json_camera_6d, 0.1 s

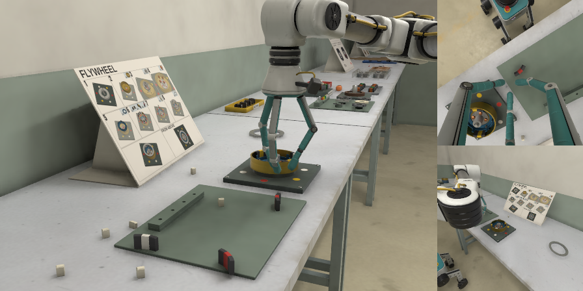R 127 40 917, 0 97 26, -100 2 -7, 27, tips 0 -20 199, 17 10 199, -18 10 199. Base. Camera 356, 0 -96 -26
{"arm": {"position": [0.127, 0.040, 0.917], "rotation": [0.073, 0.258, -0.963, -0.997, 0.021, -0.070], "gripper": 0.027, "thumb": [0.000, -0.020, 0.199], "index": [0.017, 0.010, 0.199], "middle": [-0.018, 0.010, 0.199]}, "base": [0.000, 0.000, 0.000]}

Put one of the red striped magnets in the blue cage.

{"arm": {"position": [0.119, 0.058, 0.898], "rotation": [-0.072, 0.259, -0.963, -0.997, -0.016, 0.070], "gripper": 0.028, "thumb": [0.000, -0.020, 0.199], "index": [0.016, 0.010, 0.199], "middle": [-0.017, 0.010, 0.199]}, "base": [0.000, 0.000, 0.000]}
